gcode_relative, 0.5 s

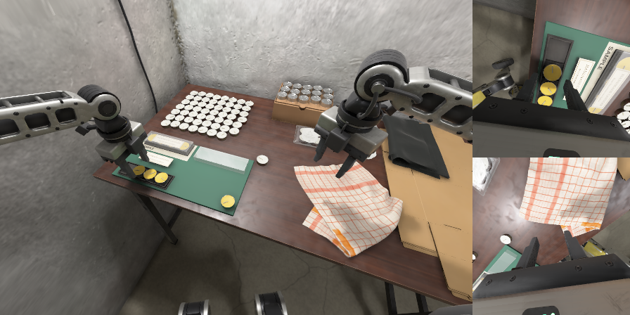R 378 -252 889, 0 0 -100, -85 -52 0, 50. L 494 240 801, 0 0 -100, 90 -43 0, 52. Base. Head -6 49. Camera 118 -8 1236, 66 -7 -75, -10 -100 0

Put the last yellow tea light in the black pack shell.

T2 G91 G1 X-46.6 Y-96.8 Z8.5
